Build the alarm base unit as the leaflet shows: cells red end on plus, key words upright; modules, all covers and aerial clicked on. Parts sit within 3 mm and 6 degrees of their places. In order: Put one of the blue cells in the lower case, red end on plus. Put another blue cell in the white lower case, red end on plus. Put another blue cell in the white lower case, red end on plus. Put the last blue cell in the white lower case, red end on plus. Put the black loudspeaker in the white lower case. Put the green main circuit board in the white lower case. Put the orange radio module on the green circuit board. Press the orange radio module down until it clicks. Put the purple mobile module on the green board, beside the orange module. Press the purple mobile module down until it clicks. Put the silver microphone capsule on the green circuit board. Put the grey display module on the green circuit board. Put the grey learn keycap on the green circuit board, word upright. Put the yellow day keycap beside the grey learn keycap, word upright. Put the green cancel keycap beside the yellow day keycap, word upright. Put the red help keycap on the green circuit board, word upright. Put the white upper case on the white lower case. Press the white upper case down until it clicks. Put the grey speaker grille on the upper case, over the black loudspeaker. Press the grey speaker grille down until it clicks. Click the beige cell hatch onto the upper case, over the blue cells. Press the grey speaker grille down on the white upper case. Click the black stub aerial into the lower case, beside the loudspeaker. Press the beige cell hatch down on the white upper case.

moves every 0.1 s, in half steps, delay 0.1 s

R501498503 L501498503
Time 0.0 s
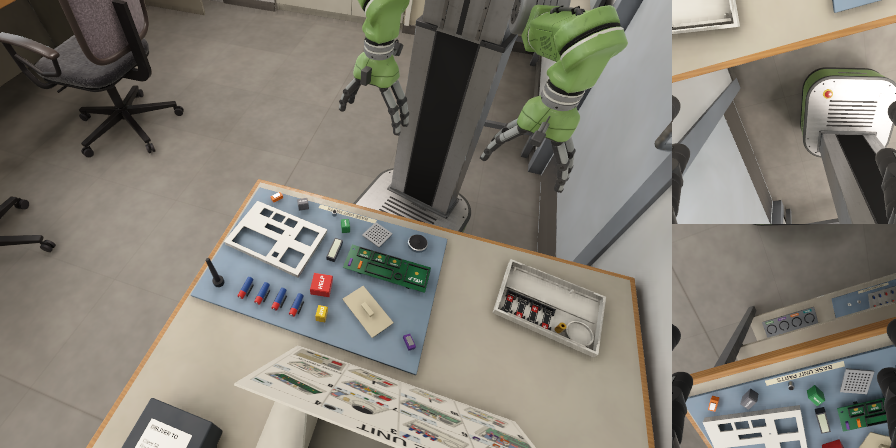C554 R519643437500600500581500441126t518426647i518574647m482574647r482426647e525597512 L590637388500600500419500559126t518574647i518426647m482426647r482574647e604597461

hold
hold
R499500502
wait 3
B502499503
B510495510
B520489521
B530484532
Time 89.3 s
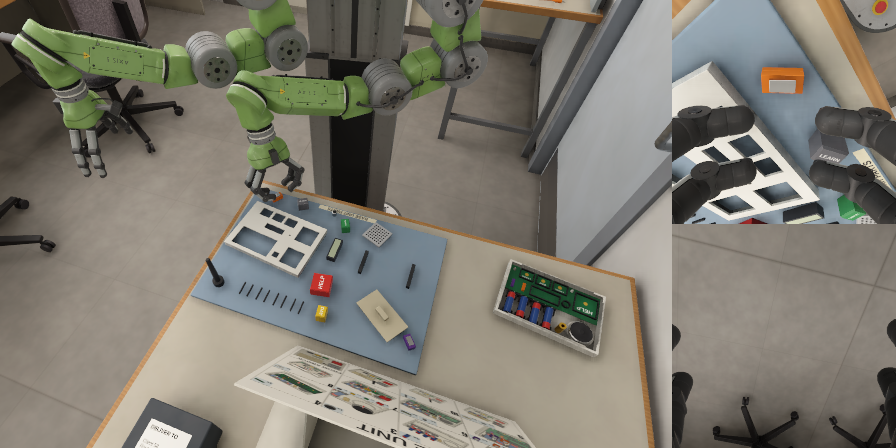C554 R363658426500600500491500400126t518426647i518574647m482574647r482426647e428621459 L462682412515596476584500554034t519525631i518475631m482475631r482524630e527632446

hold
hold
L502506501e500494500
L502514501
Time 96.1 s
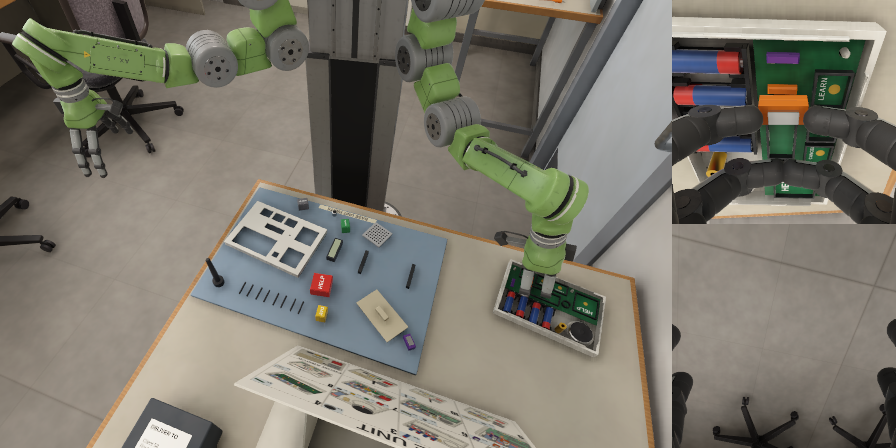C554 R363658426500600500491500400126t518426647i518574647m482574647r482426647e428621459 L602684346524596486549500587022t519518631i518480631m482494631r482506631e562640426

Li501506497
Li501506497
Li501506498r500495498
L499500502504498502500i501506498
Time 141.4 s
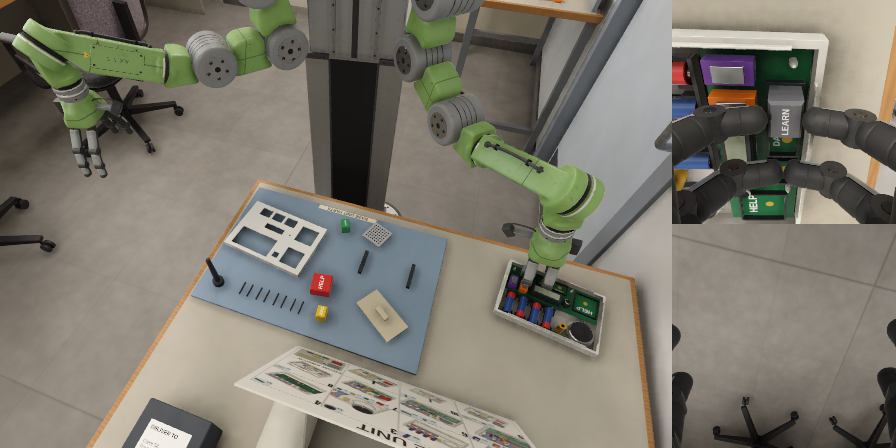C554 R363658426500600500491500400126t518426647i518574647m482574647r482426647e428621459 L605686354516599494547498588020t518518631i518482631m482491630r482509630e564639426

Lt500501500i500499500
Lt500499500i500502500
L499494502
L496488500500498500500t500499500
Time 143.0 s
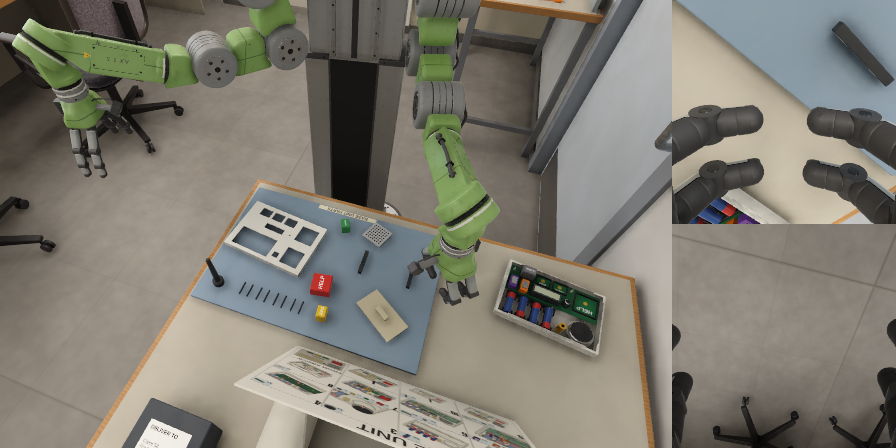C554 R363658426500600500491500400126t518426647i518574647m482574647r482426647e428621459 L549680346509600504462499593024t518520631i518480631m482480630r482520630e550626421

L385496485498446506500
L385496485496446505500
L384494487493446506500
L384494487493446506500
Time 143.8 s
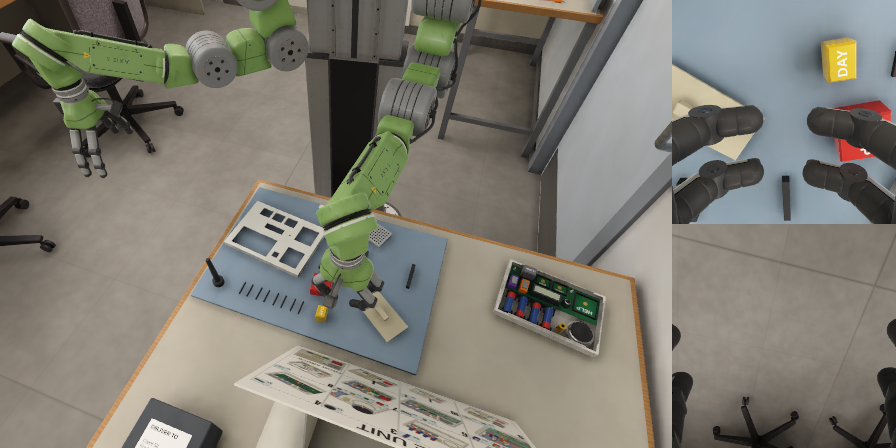C554 R363658426500600500491500400126t518426647i518574647m482574647r482426647e428621459 L499679340502600502407501537024t518520631i518480631m482480630r482520630e532618409

L454506495497478503500e477510488
L479506498497488503500e489506495
L496504500e496504498
L500500500e499502497
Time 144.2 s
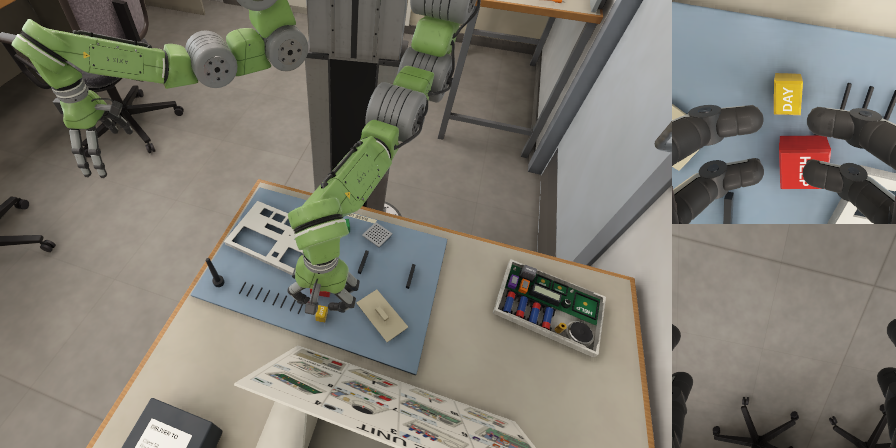C554 R363658426500600500491500400126t518426647i518574647m482574647r482426647e428621459 L490681339501600500403501523024t518520631i518480631m482480630r482520630e527619406

Le499502497
hold
Le501490498
L501504503
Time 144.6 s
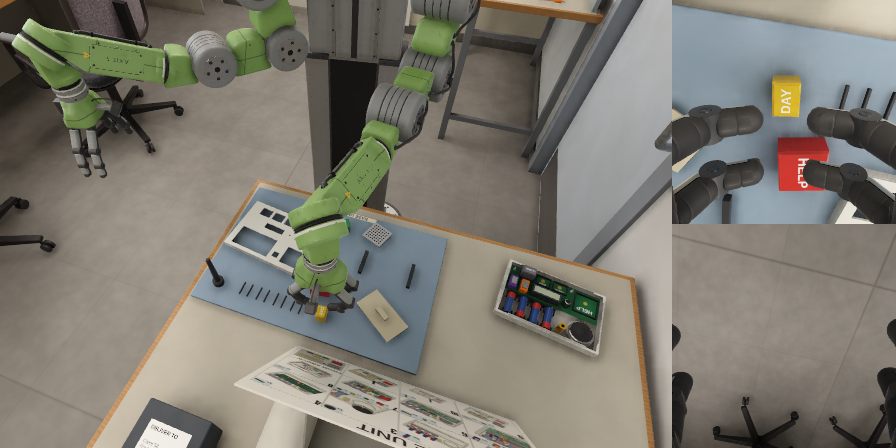C554 R363658426500600500491500400126t518426647i518574647m482574647r482426647e428621459 L490681338500600500403500523024t518520631i518480631m482480630r482520630e527619406

L501510503
L503520503
L502528501t500498500i500502500m500501500r500499500
L502528501t500497499i500503499m500502499r500498499
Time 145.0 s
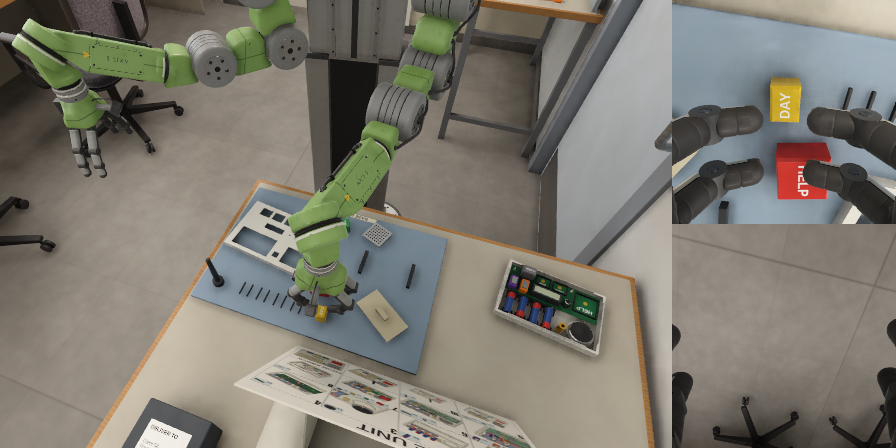C554 R363658426500600500491500400126t518426647i518574647m482574647r482426647e428621459 L490684339500600500403500523024t518520631i518480631m482480630r482520630e527619406

L502518501t500499500i500501500m500501500r500499500
L502508501t500499499i500502499m500502499r500499499
L501502503t500497499i500505498m500504499r500496499
Lt500495498i500508496m500507497r500493497
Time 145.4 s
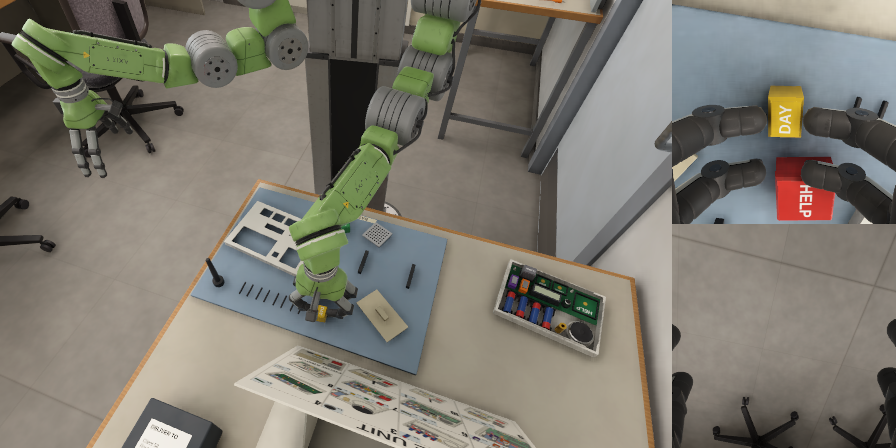C554 R363658426500600500491500400126t518426647i518574647m482574647r482426647e428621459 L490688338500600500403500523019t518518630i518483630m482482630r482519630e527621406

Lt500498501i500502501m500502501r500498501
Lt500502501i500499502m500503502r500497502
Lm500503502r500498502
Li500499500m500504501r500496501
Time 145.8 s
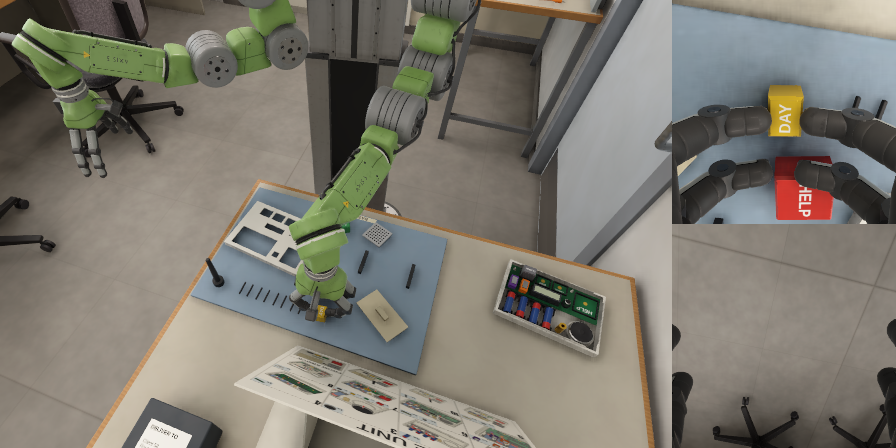C554 R363658426500600500491500400126t518426647i518574647m482574647r482426647e428621459 L489688339500600500403500523016t518517631i518485631m482486630r482514630e527621406

L502500501500502500500m500505500r500495500
Lm500505500r500495500
Lm500505500r500495500
Lm500505500r500495500
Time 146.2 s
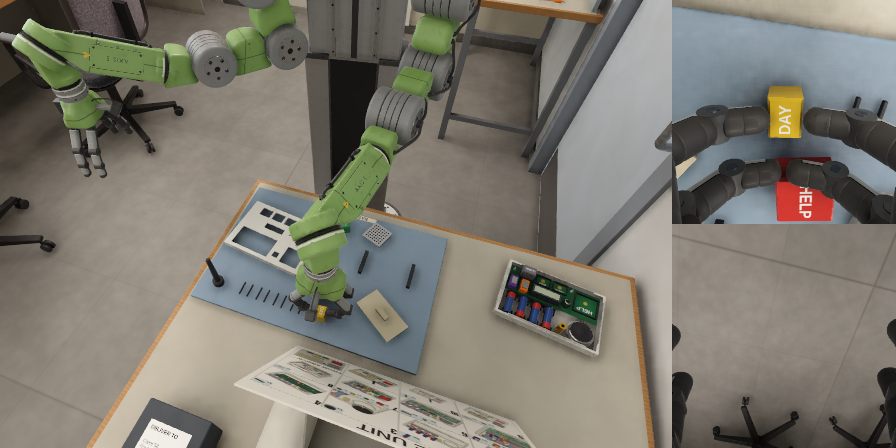C554 R363658426500600500491500400126t518426647i518574647m482574647r482426647e428621459 L489688339500600500403500524018t518518631i518484630m482492631r482509631e527621406

Lt500497499i500503499m500502499r500498499
Lt500498500i500501500m500501499r500499499
Lt500493500i500505500m500502499r500497499
Lt500498500i500501500r500499499
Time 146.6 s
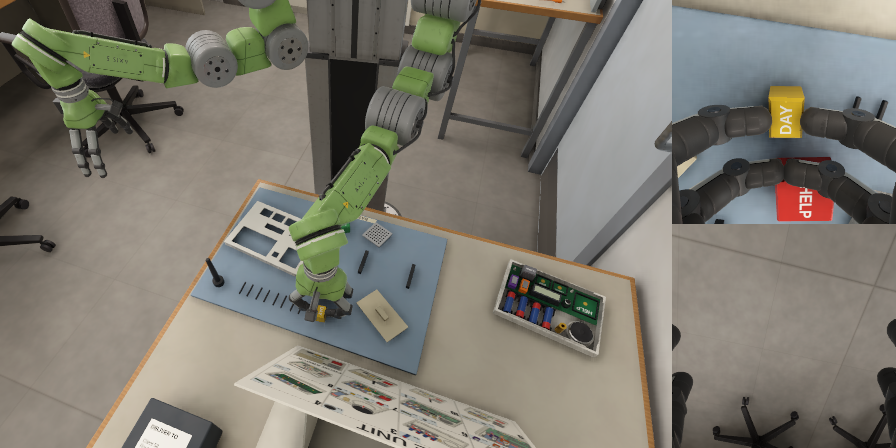C554 R363658426500600500491500400126t518426647i518574647m482574647r482426647e428621459 L489688339500600500403500524015t518516630i518485630m482493631r482507631e527621406

Lt500497499i500504498m500505498r500496498
Lt500496497i500507496m500507496r500494496
Lr500493496
Lt500494497i500509496m500508496r500491496
Li500510495m500509495r500491495
Lt500493497r500491495
hold
L504496502
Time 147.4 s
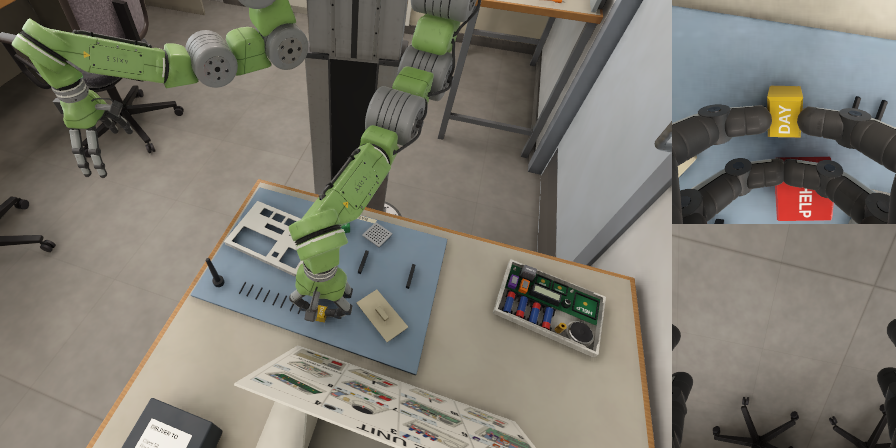C554 R363658426500600500491500400126t518426647i518574647m482574647r482426647e428621459 L489688339500600500403500524014t518515631i518485631m482495631r482506630e527621406

L504490502
L506480502
L516470503500506500500
L533466504500514500500
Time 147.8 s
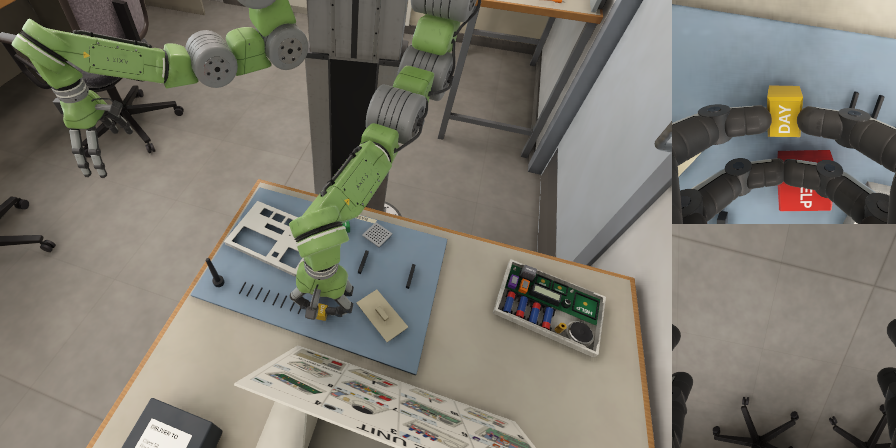C554 R363658426500600500491500400126t518426647i518574647m482574647r482426647e428621459 L490685339500600500403500525014t518515631i518485631m482495631r482506630e527620407

L559468506500524500500
L583474510500534500500
L606482511502544501500
L620490511503550499500
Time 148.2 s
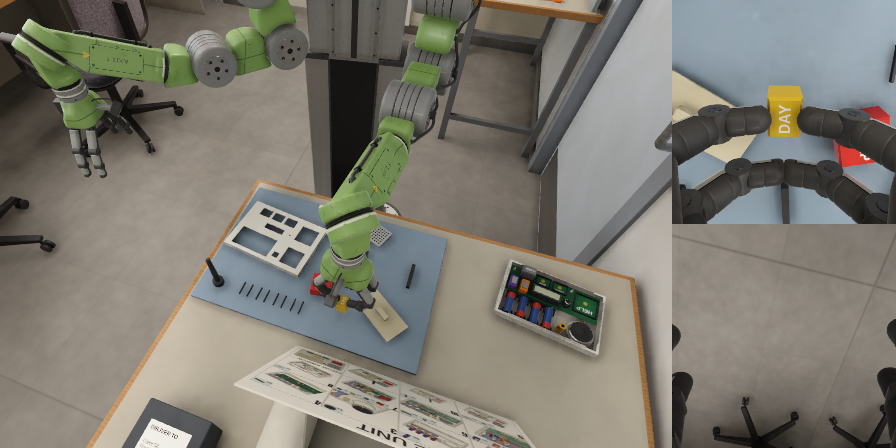C554 R363658426500600500491500400126t518426647i518574647m482574647r482426647e428620459 L504679340500600499410500544014t518515631i518485631m482495631r482506630e533620411

L623494512501552498500e548522525
Re498500499 L623494512501552498500e546524524
L623494512501552498500e542518518
Re500498500 L623494512501552498500e539514515
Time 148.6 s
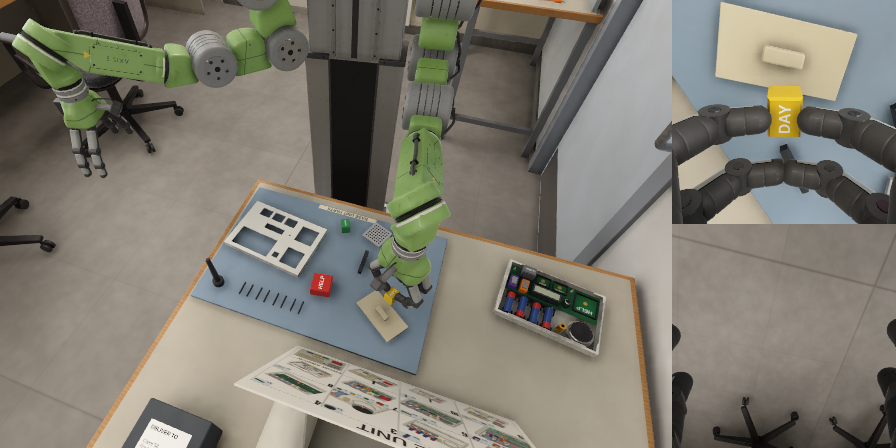C554 R363658426500600500491500400126t518426647i518574647m482574647r482426647e428621459 L530677342500600499434500575014t518515631i518485631m482495631r482506630e544624417

L625494513501552498500e539514510
L623494512500552500500e537512505
Re498500499 L622494511500552500500e537514501
L623494512501552498500e535510494
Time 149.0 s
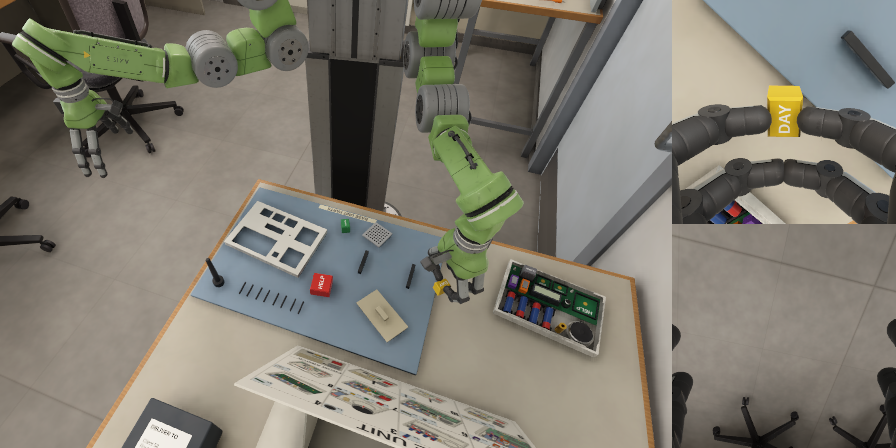C554 R363658426500600500491500400126t518426647i518574647m482574647r482426647e428621459 L557676344499600499468500595014t518515631i518485631m482495631r482506630e553627420

Re500498500 L622492511501550498500e537510490
L622492511501552498500
L623492512501552498500
L622494511499550497500
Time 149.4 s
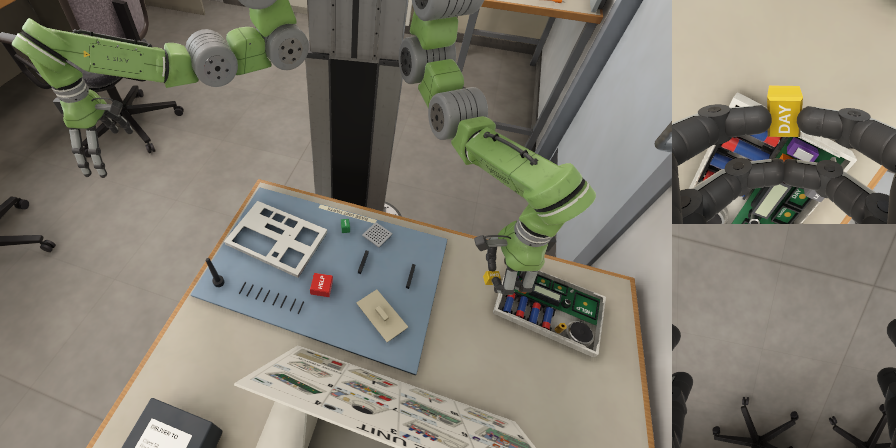C554 R363658426500600500491500400126t518426647i518574647m482574647r482426647e428620459 L583675347499600500507500600014t518515631i518485631m482495631r482506630e561630419

L617496512499550497500
L604502510501546498500
L583512510501536498500
L559522506499524497500
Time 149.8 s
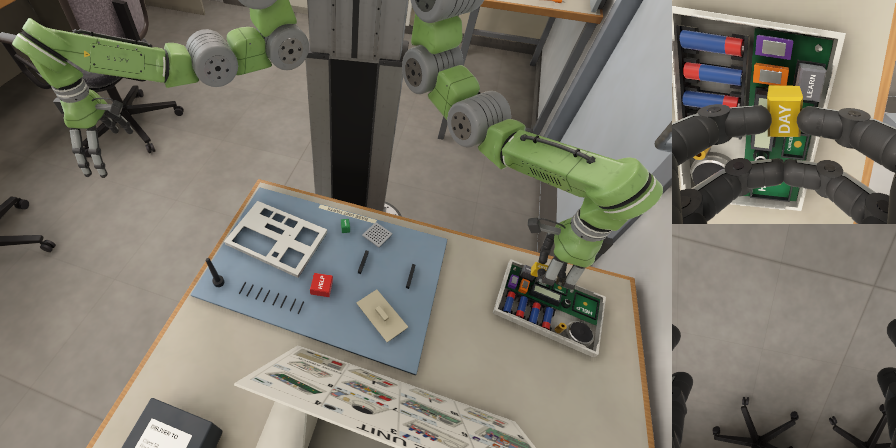C554 R363658426500600500491500400126t518426647i518574647m482574647r482426647e428620459 L607675349499600501541500591014t518515631i518485631m482495631r482506630e571630415

L532530503499514497500
L512532503
L501524503
L499514502
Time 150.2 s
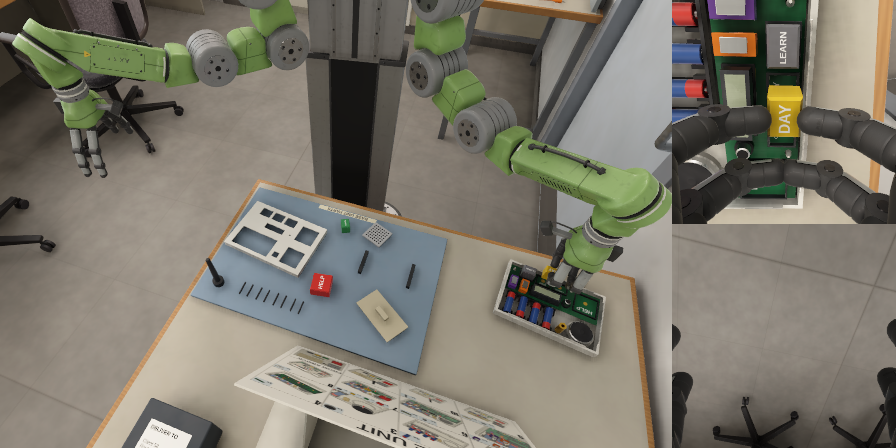C554 R363658426500600500491500400126t518426647i518574647m482574647r482426647e428620459 L614681349500600501549499587014t518515631i518485631m482495631r482506630e575633414

L499506502498500499500
hold
hold
L500500500
L498504499502500501500
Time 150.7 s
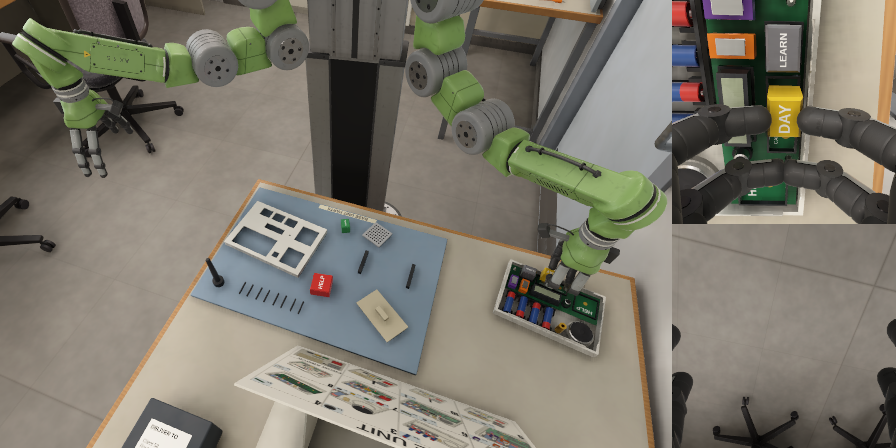C554 R363658426500600500491500400126t518426647i518574647m482574647r482426647e428620459 L613683349500600500549500587014t518515631i518485631m482495631r482506630e575635415

L497510501504500500500
L497514501
L497512501
L499508502t500495497i500508496m500507496r500493496
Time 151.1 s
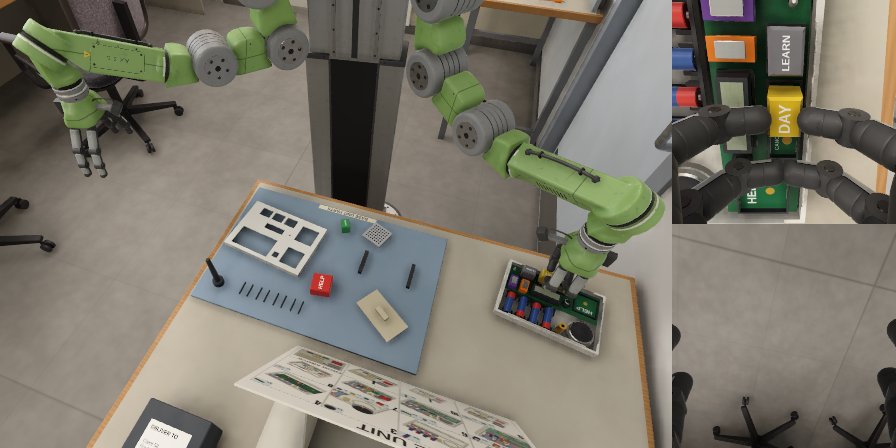C554 R363658426500600500491500400126t518426647i518574647m482574647r482426647e428620459 L613685349500600502549498587014t518515631i518485631m482495631r482506630e575635414

L499506502t500498499i500503499m500503499r500498499
Lt500501500i500499500m500499500r500501500
Lt500502500r500501500
Lt500503500i500497500m500498500r500502500
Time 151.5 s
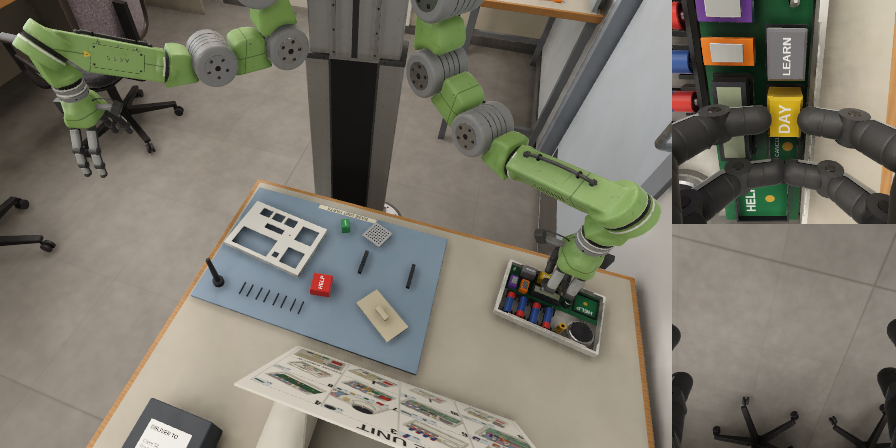C554 R363658426500600500491500400126t518426647i518574647m482574647r482426647e428620459 L613686349500600502549498587014t518515631i518485631m482494631r482507631e575636414

L501500503t500503500i500497500m500498500r500502500
Lt500505500i500494500m500492500r500507500
Lt500503500m500489500r500510500
Lt500500499i500498500
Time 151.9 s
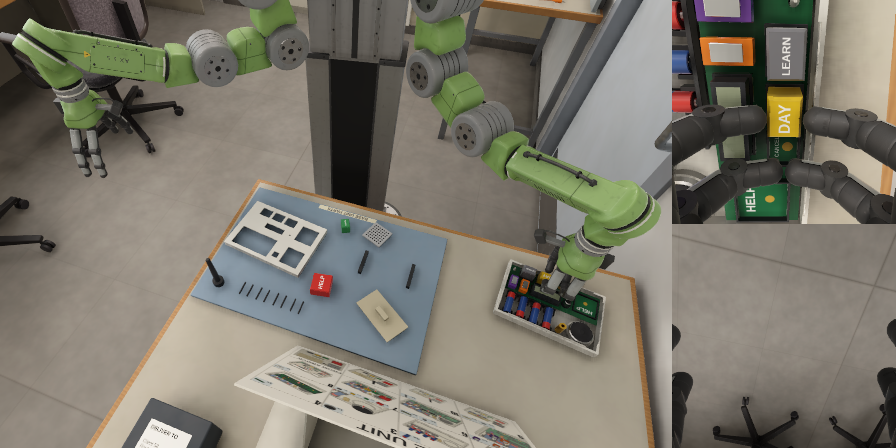C554 R363658426500600500491500400126t518426647i518574647m482574647r482426647e428620459 L613687349500600502549498587022t518519631i518481631m482491631r482510631e575636414

Li500502500
hold
L499492502
L496484500e500498496
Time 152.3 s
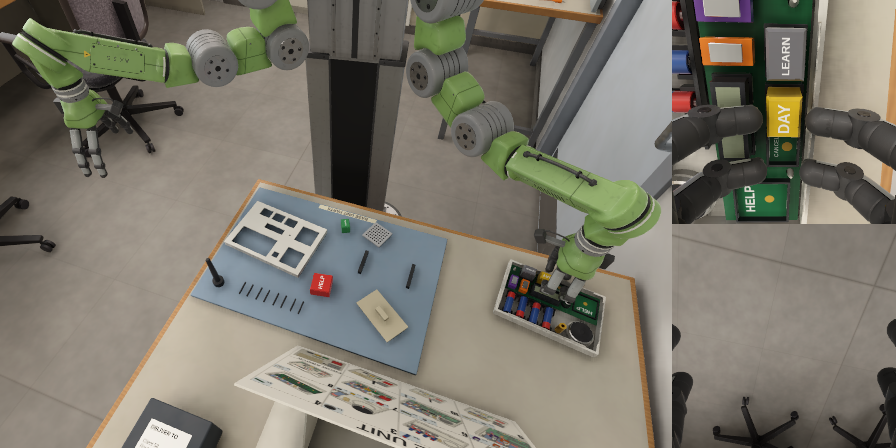C554 R363658426500600500491500400126t518426647i518574647m482574647r482426647e428620459 L613687349500600502549498587023t518519630i518480631m482482631r482518631e575636414

L480478496500504500500m500500499e493496497
L461474494500508500500t500501500i500499499m500498499r500502499e484494497
L431476488500514500500e473498497
L406484481500520500500i500499500r500501500e463500499
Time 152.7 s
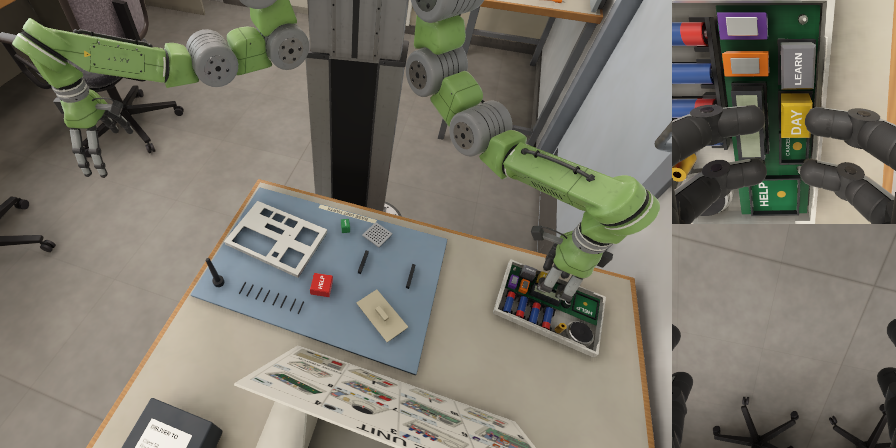C554 R363658426500600500491500400126t518426647i518574647m482574647r482426647e428620459 L609682348501600502551498586022t518519630i518481631m482481630r482519631e573635414

L390490478499524502500
L383494478499524502500
L380496476499526502500
L380498476499526502500
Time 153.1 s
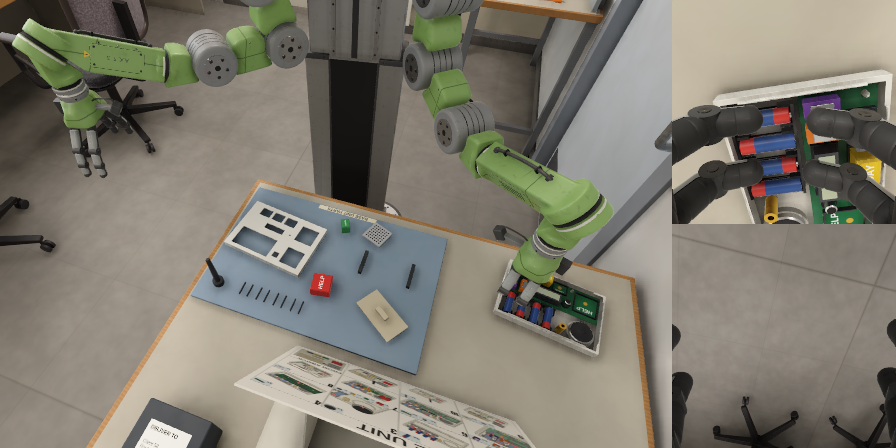C554 R363658426500600500491500400126t518426647i518574647m482574647r482426647e428620459 L586680344501600501565498576024t518520630i518480631m482480630r482520631e564635414

L379498478501526503500
L380496480501526503500
L386496496499526502500
L394498517499526502500e465510515
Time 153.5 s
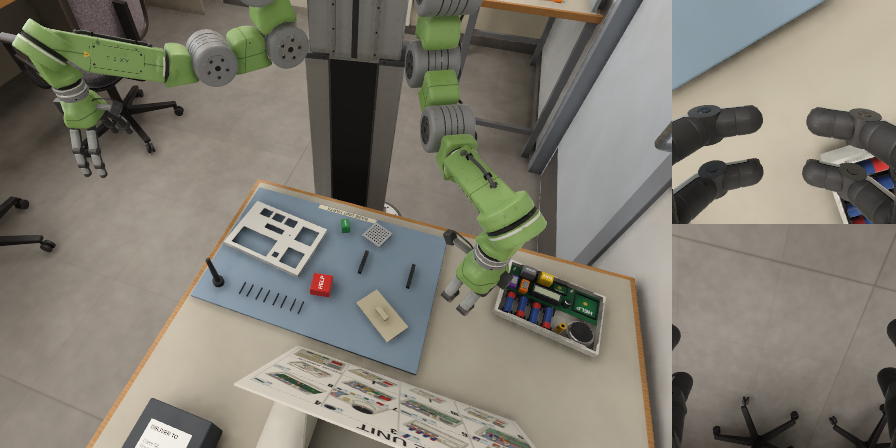C554 R363658426500600500491500400126t518426647i518574647m482574647r482426647e428620459 L559679338501600502579498562024t518520630i518480631m482480630r482520631e554634412

L405498548499526502500
L412496571499526502500
L417496586499526502500
L420498594501526503500
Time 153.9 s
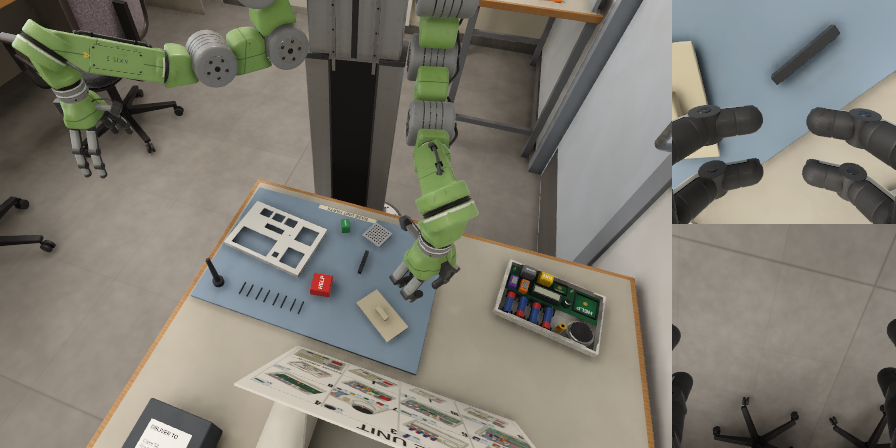C554 R363658426500600500491500400126t518426647i518574647m482574647r482426647e428620459 L537679347501600500589499545024t518520630i518480631m482480630r482520631e547636421

L420498594501526503500
L420498594501526503500
L423498593504526502500
L426500590504524502500
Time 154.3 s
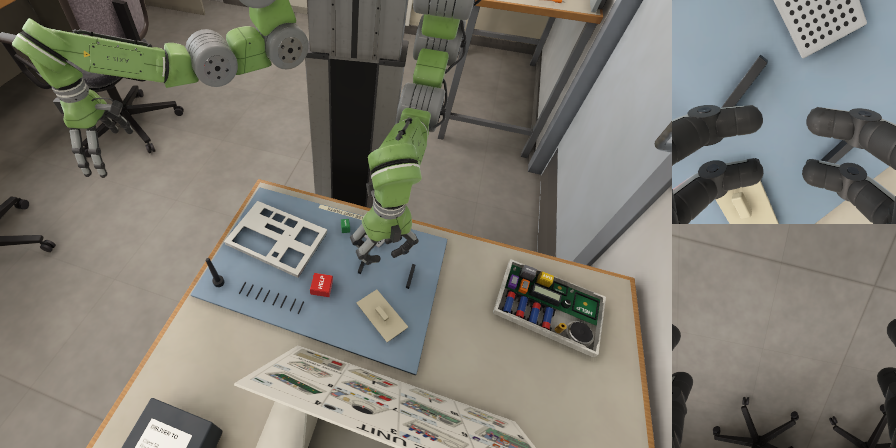C554 R363658426500600500491500400126t518426647i518574647m482574647r482426647e428620459 L519678367501600499596500527024t518520630i518480631m482480630r482520631e546638437

L437504575502520501500
L452508560501516503500
L471510537501510503500
L488510519502506501500
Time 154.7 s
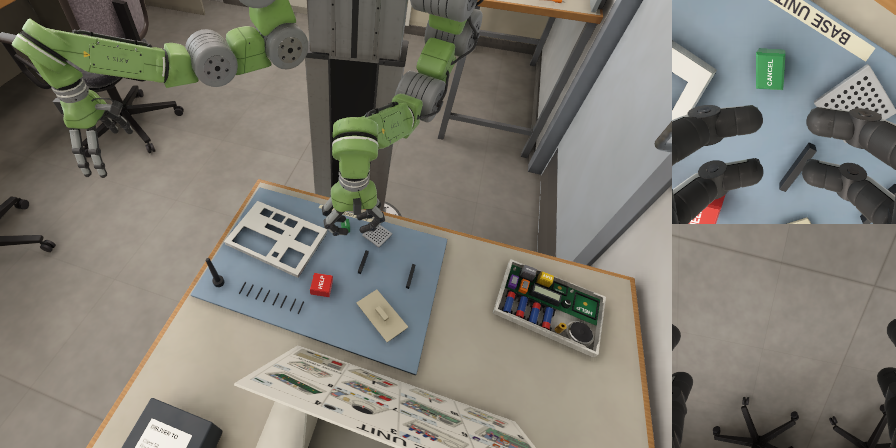C554 R363658426500600500491500400126t518426647i518574647m482574647r482426647e428620459 L505679384501600499599500511024t518520630i518480631m482480630r482520631e547637445

hold
L501500503
hold
hold
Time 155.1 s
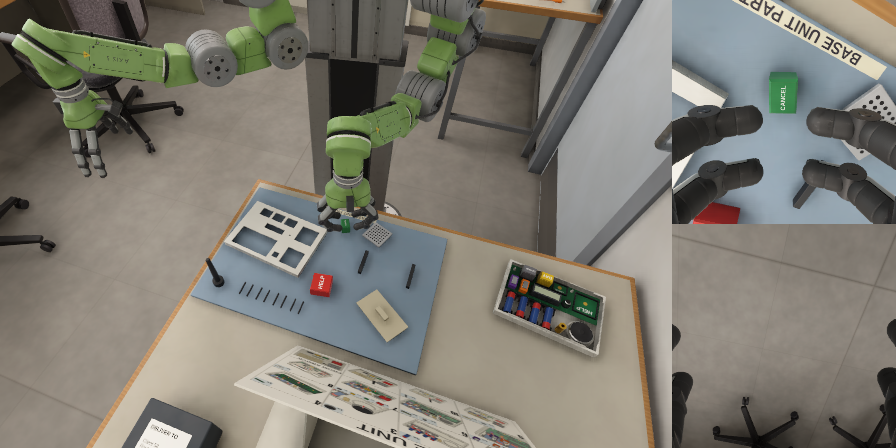C554 R363658426500600500491500400126t518426647i518574647m482574647r482426647e428620459 L503680386500600500600500509024t518520630i518480631m482480630r482520631e547638446

L501506503
L501516503
L501524503
L501530503t500498500i500502500m500502500r500498500
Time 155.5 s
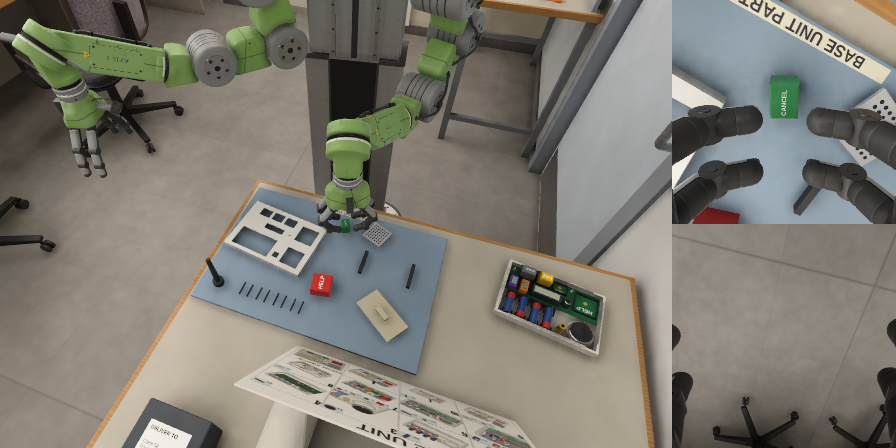C554 R363658426500600500491500400126t518426647i518574647m482574647r482426647e428620459 L503683386500600500600500509024t518520630i518480631m482480630r482520631e547639446

L501526503499498502500t500498499i500503498m500503499r500497498
L503516503t500499500i500502500m500502500r500498500
L504506502t500499499i500502499m500502499r500498499
Lt500497499i500505498m500504498r500495498
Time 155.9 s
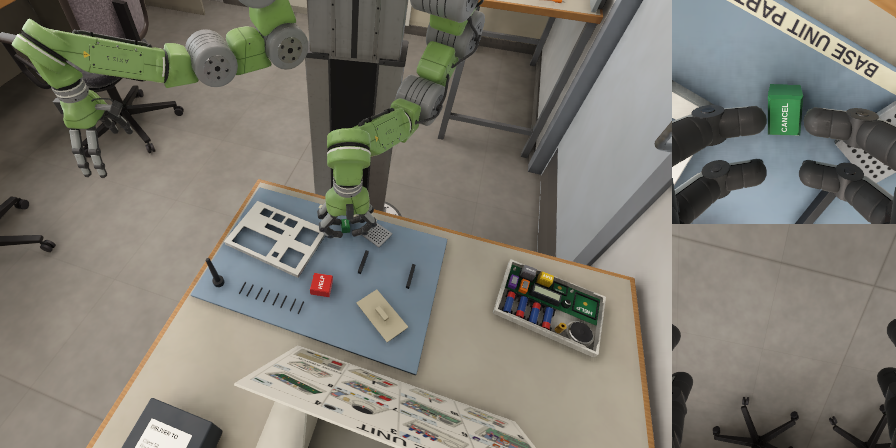C554 R363658426500600500491500400126t518426647i518574647m482574647r482426647e428620459 L503688386500600500600500509020t518518630i518482630m482482630r482518630e548641447

L501500503t500500501i500500501m500500501r500501501
Lt500499501i500501501m500501501r500499501
Lt500496501i500503501m500503501r500497501
Li500505500
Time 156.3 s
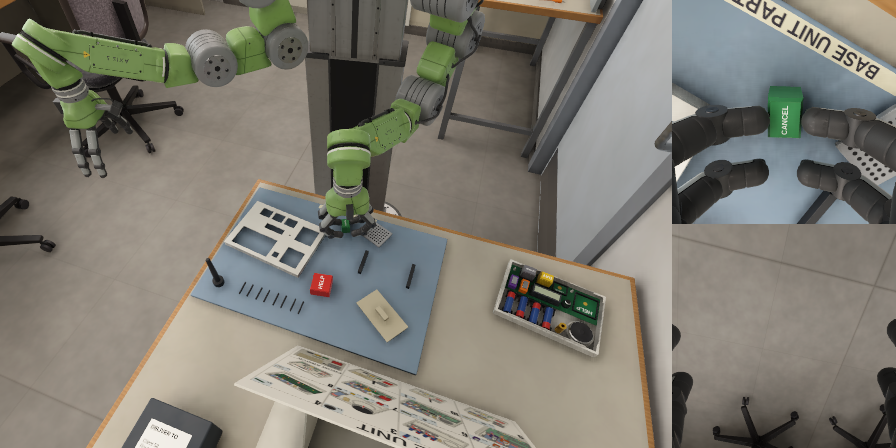C554 R363658426500600500491500400126t518426647i518574647m482574647r482426647e428620459 L503688386500600500600500509017t518517630i518484630m482483630r482516630e548642447

Lt500496500i500502500m500504500r500495500
L502500501t500501500i500500499m500504501r500495501
Lt500501499i500500499m500504500
Lm500505500r500495500
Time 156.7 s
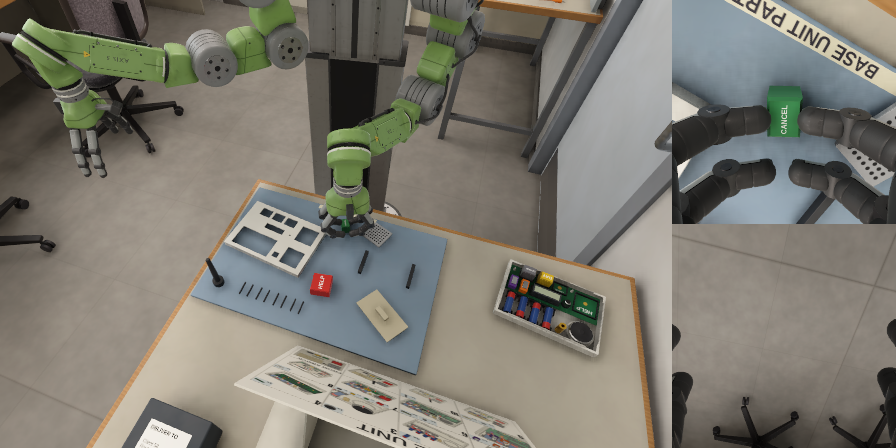C554 R363658426500600500491500400126t518426647i518574647m482574647r482426647e428620459 L503688386500600500600500509015t518515631i518485631m482488631r482510631e548641447

Lm500505500r500494500
Lm500505500
Lt500498500i500501500m500501500r500499499
Lt500496499i500504498m500503497r500497497
Li500505498m500504497r500496496
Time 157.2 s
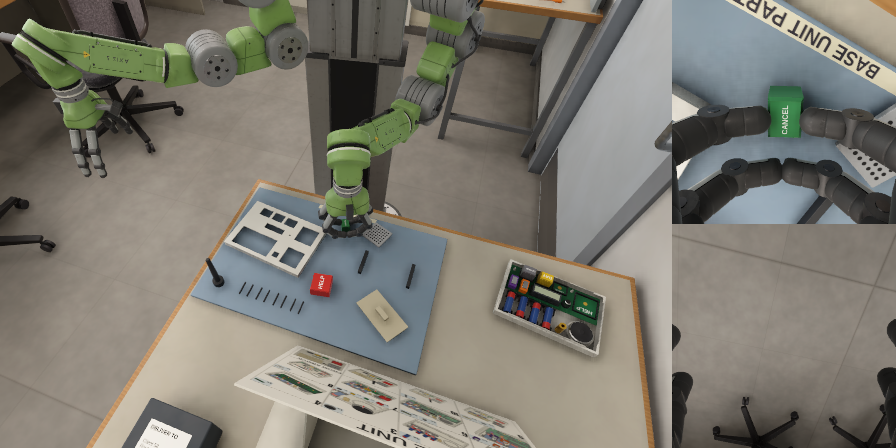C554 R363658426500600500491500400126t518426647i518574647m482574647r482426647e428620459 L503688386500600500600500509014t518515631i518485630m482492631r482506631e548642447

Lt500495498i500507497m500505497r500494496
Li500508497m500506497r500494497
Lt500494497i500509496r500493496
Li500510496m500507496r500492496
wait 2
L502492501
L504484500
L512472492500498500500
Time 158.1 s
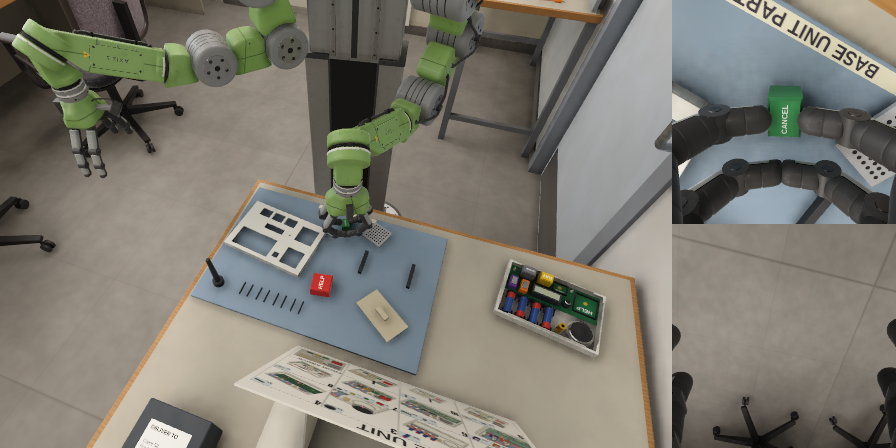C554 R363658426500600500491500400126t518426647i518574647m482574647r482426647e428620459 L503687386500600500600500509014t518515631i518485631m482493630r482505630e548641447

L522464479500494500500
L539466460500488500500
L557474440500484500500
L573482423500480500500
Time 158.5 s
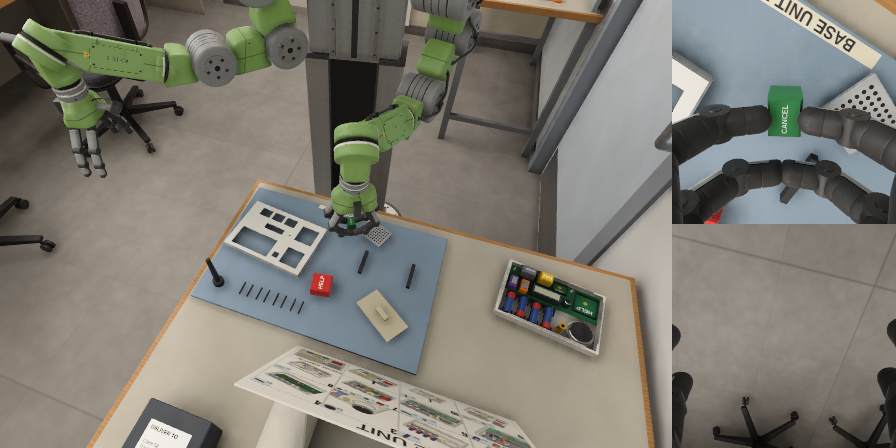C554 R363658426500600500491500400126t518426647i518574647m482574647r482426647e428620459 L507681381500600500599500514014t518515631i518485631m482493630r482505630e547638445

L581490413500476500500
L585492410498476499500
L587492409498476499500
L587492409498476499500e508496427
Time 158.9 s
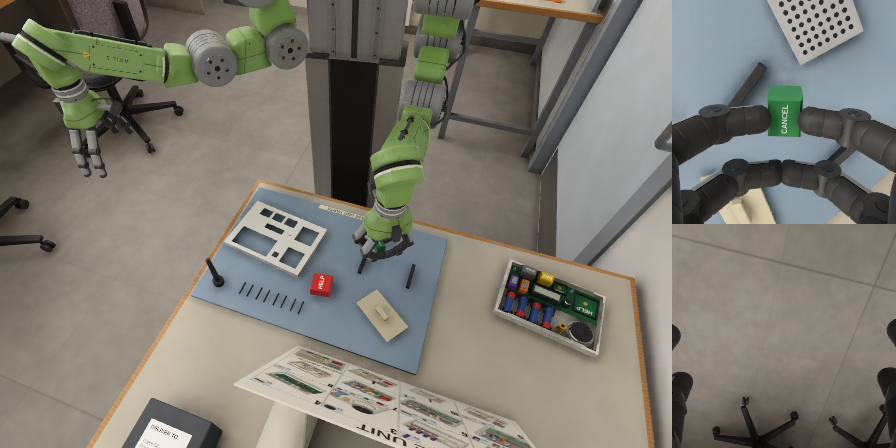C554 R363658426500600500491500400126t518426647i518574647m482574647r482426647e428620459 L524678363499600501595501530014t518515631i518485631m482493630r482505630e546635434

Re498500499 L587494411496476498500e513496425
L587494416497476497500e518490427
L591492426498474499500e524486434
Re498500499 L598492449498474499500e531490453
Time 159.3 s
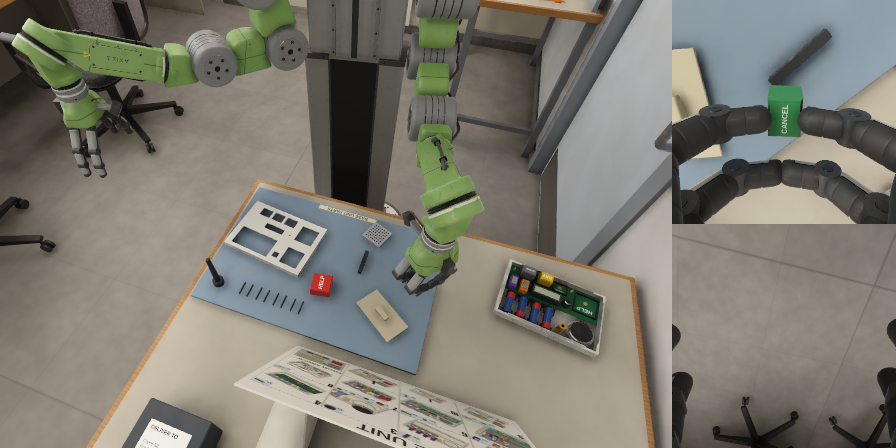C554 R363658426500600500491500400126t518426647i518574647m482574647r482426647e428620459 L542677344499600501588500547014t518515631i518485631m482493630r482505630e549633418

L606492472496476498500
L613492495496476498500
L621492513498476499500
L624492521499476497500
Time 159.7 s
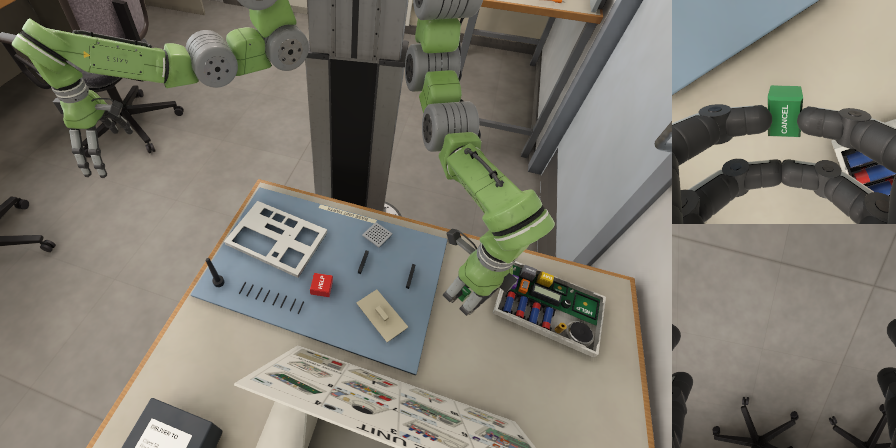C554 R363658426500600500491500400126t518426647i518574647m482574647r482426647e428620459 L565676336499600501578500563014t518515631i518485631m482493630r482505630e557631411

L624494521499474497500
L622494520499474497500
Re500498500 L622494520499476497500e549498493
L619496521500476500500e552496490
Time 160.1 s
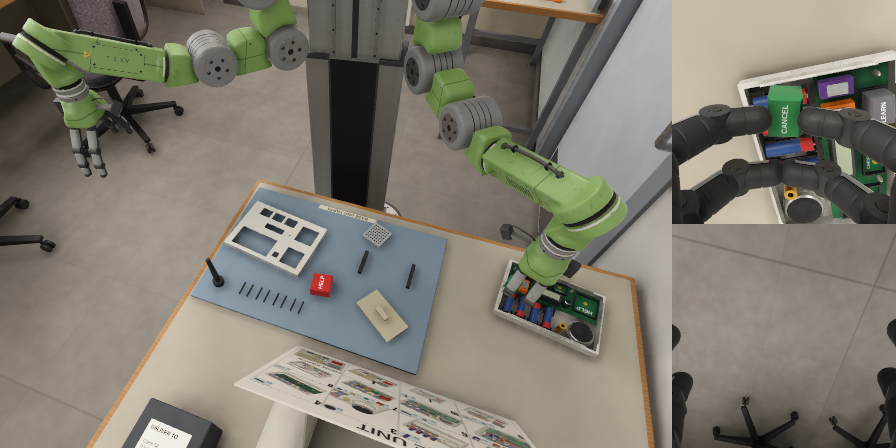C554 R363658426500600500491500400126t518426647i518574647m482574647r482426647e428620459 L592674340499600500565500576014t518515631i518485631m482493630r482505630e567629411

L611498520500478500500e550492489
L591508516499482497500e541496492
Re498500499 L567520512499486497500e530506496
L538530508e516514498
